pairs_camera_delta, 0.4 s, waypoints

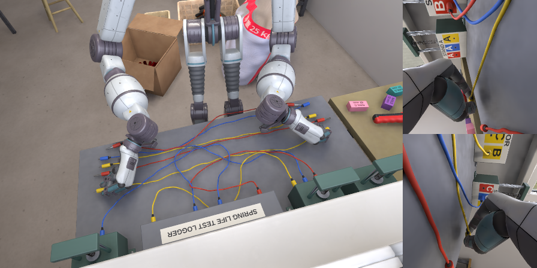R -338 190 862, -80 52 29, 27 75 -61, 0, tips 20 44 153, 24 72 156, 9 55 80. L 470 -15 946, 79 -9 60, -50 -66 56, 0, tips 21 -45 151, 24 -74 154, 9 -56 79. Camera 828, -6 -57 -82

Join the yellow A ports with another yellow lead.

R: position x=+41 y=-19 z=-46 rotation rx=+0.0 ry=-8.9 rz=-12.5 thumb thumb_x=+2 thumb_y=+9 thumb_z=-2 index index_x=+2 index_y=-9 index_z=-2 middle middle_x=+0 middle_y=+1 middle_z=-1 | L: position x=+0 y=-5 z=-37 rotation rx=+2.0 ry=+11.2 rz=+16.4 thumb thumb_x=+1 thumb_y=-2 thumb_z=+0 index index_x=+0 index_y=+3 index_z=-1 middle middle_x=+0 middle_y=+0 middle_z=+0
